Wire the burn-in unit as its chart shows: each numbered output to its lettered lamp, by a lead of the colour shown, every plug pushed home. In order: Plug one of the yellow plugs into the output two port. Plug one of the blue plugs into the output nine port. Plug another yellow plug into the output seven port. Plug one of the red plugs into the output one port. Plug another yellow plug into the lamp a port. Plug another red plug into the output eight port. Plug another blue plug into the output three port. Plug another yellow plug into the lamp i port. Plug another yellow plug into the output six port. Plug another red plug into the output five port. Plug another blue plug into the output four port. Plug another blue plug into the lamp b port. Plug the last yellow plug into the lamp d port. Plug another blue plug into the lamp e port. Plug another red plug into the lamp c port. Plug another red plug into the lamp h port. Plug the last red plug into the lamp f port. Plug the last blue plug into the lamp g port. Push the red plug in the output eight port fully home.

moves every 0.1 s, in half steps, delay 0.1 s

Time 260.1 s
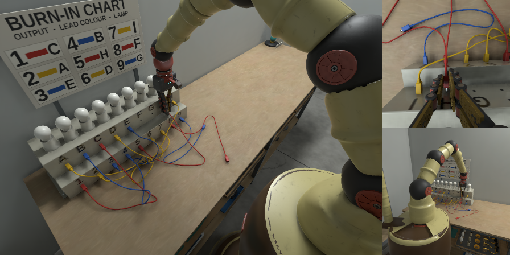C544 R477643424500600499434500425012e531509359

R494492503
R496490504502500500500
hold
hold
R494488503502500502506
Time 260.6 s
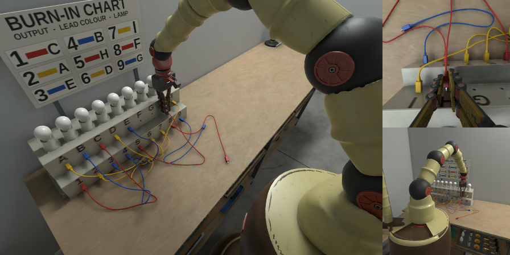C544 R477643424501600499434500425012e531510360

R494486503
R494484505
R494482505
R494480505
R492478505
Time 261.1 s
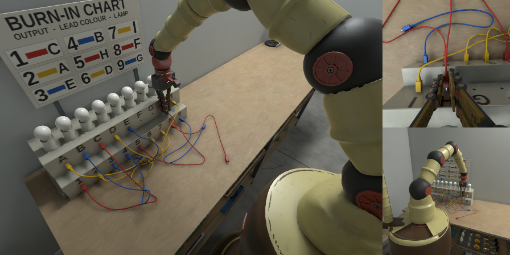C544 R477643425502600498434500425012e530511360

R492478505
R492480505
R492480505
R492482505
R492486505
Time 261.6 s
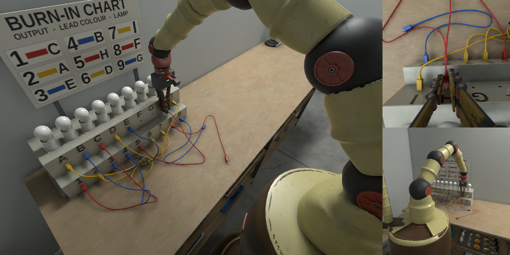C544 R477642425502600498434500425013e531510360

R491488507
R489490507
R489490507
R489490507
hold
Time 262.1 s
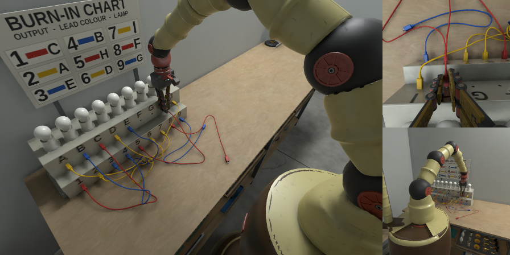C544 R476641425502600498434500425012e530511360

hold
R496494504504500504490
R500498500504500504512
R502498498
hold
hold
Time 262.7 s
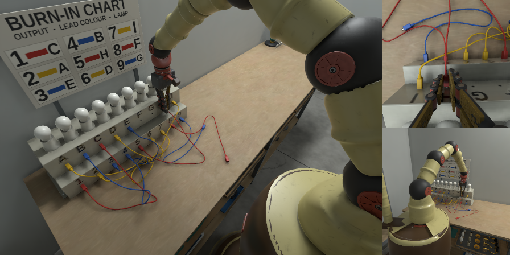C544 R476641425501600499434500425013e531510360

hold
hold
hold
R504500494502500500500
R506504495502500502475
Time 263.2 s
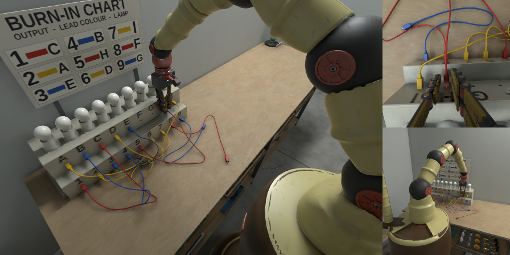C544 R476642425500600500434500425024e531509359

R504502494502500502500
hold
hold
hold
hold
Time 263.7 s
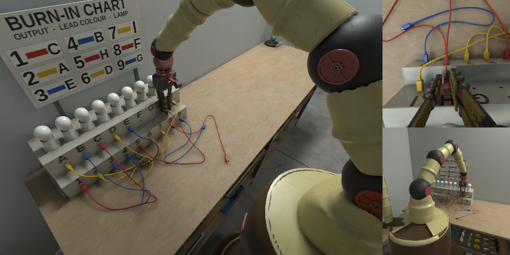C544 R477643425499600501434500425017e532509359

hold
R502496498
hold
hold
hold
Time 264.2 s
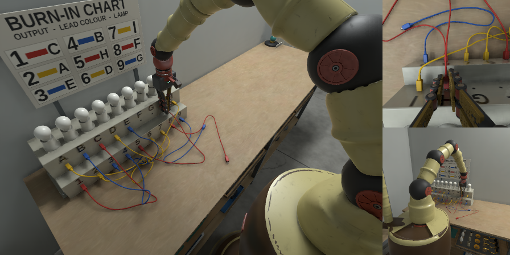C544 R477643425499600501434500425012e532509359

hold
R500496500
R498494502
R494494505502500502500
R489492507
R487492511
R483492515506500504500
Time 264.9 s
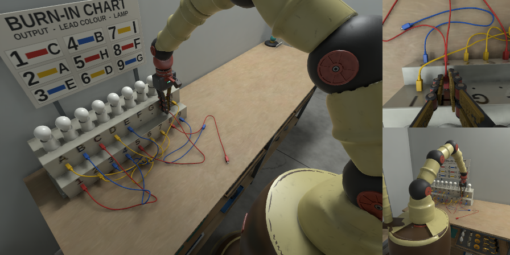C544 R477643425500600500434500425012e531509360

R483492515
hold
hold
R496494502504500502500
R504498496502500500500
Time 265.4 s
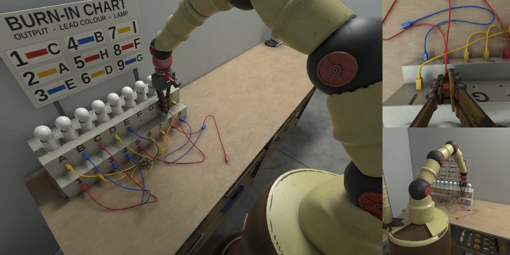C544 R476643425500600500434500425012e531510360

R504498494
R504498494
R504498494
hold
R504498494498500500513
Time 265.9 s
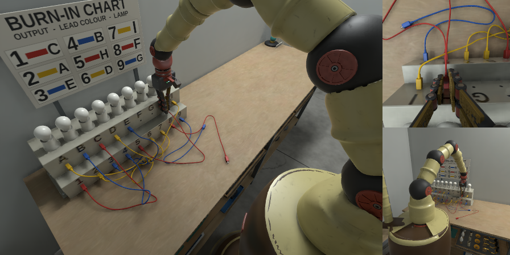C544 R476643425499600501434500425012e531509359

hold
hold
hold
hold
hold
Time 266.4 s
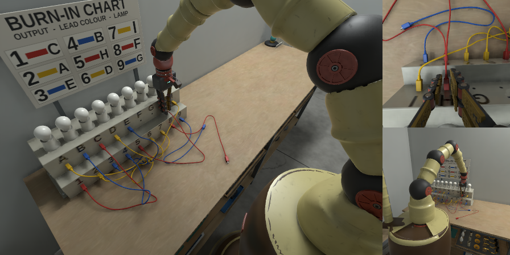C544 R477643425499600500434500425023e531509359

R500494498
R504482494
R509468493
R519454494
R533450495502504500519
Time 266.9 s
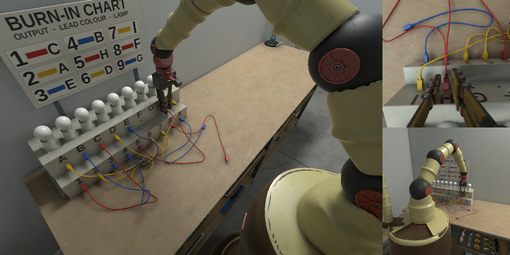C544 R477640424499600500434500425025e532507358

R565464495500526500500
R597482494500548500500
R613496495498566500500
R611506495498574500500
R603518495498578498500
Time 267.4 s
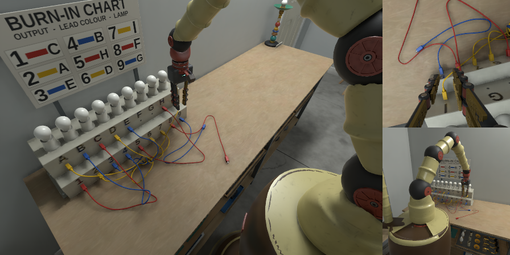C544 R496633423499600501415500448035e544497355

R595530494498578498500
R579552495500576500500
R563574495500570500500
R536578497500554498500
R512564497500536498500
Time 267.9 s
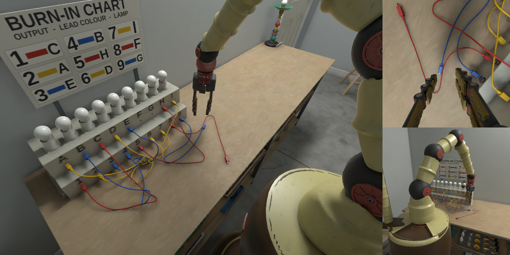C544 R519645423499600500401499515044e553497359

R500534498500518500500
R500508496500506500500
hold
hold
hold
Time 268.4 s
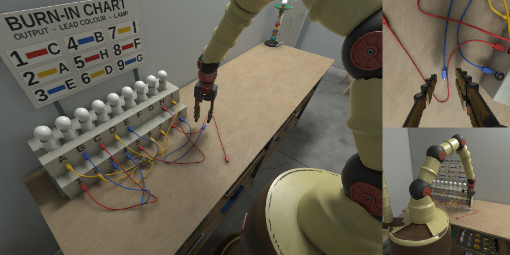C544 R521654422500600500405500532044e551502363

hold
R504514496500502500479
R506532495500504500500
R506548495500506500500
R504552498
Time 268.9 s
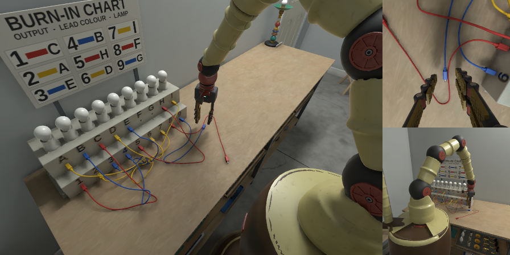C544 R521658422500600500406500533044e551505365

R504544498502502500500
R502532496
R500512496
R500502496
hold
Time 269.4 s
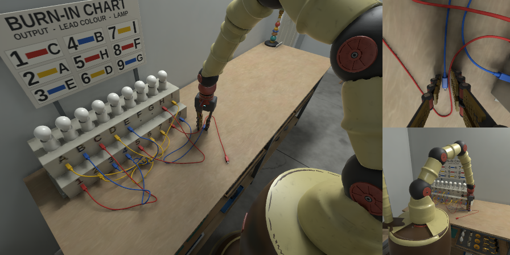C544 R522668422500600500406500535023e549511368

R502498498500500500477
hold
hold
hold
R500498498
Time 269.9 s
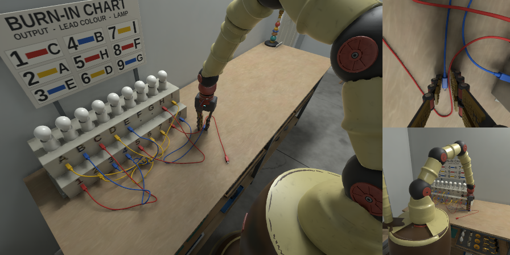C544 R522668422500600500406500535017e549511369

hold
hold
hold
hold
hold
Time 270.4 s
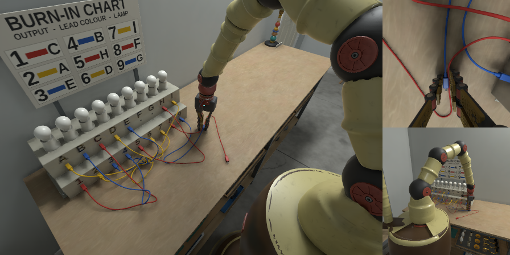C544 R522668422500600500407500535014e549512369

hold
hold
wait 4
R502496496
hold
hold
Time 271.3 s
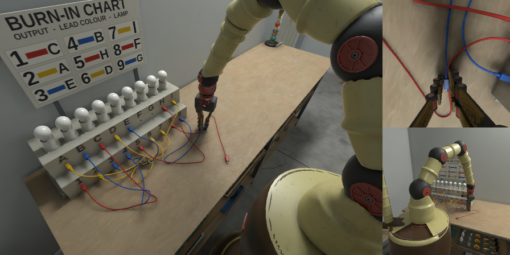C544 R522668422500600500406500535012e549511369

R500496498
hold
R500492498
R500472498
R500448496500498500500
R502418496500486500500
R499400494500472500500
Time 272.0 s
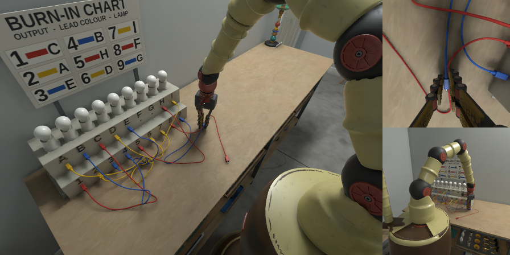C544 R522663422500600500406500535012e550508366

R483388491500456500500
R463392481500444500500
R432418468500436498500
R407448456498430498500
R394474451498428498500
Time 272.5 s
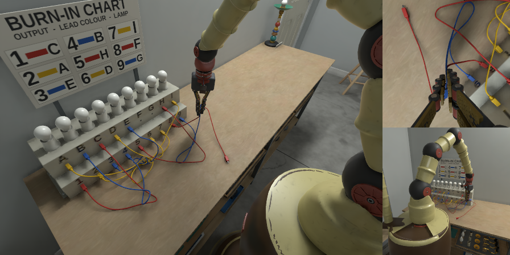C544 R514639418499600502400500495003e551493354

R388490450500430500500
R386502452500432502500
R385504462500438502500
R395514481500450502500
R410522500500462502500
